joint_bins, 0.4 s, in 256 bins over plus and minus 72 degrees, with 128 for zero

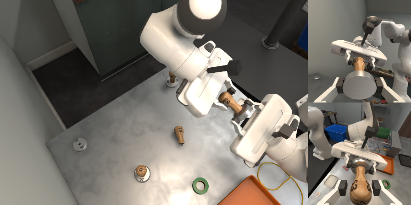R joints 11 6 25 121 78 56 -121, 481 89 284, -21 87 -44, 97 25 4, 45. L joints -5 8 6 153 111 109 36, 470 143 255, 20 -88 43, -96 -10 25, 52. Camera 823 163 796, -33 -34 -88, -71 70 0

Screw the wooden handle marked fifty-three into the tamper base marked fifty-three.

127 128 129 128 129 127 43 144 126 129 130 128 127 128 212 135
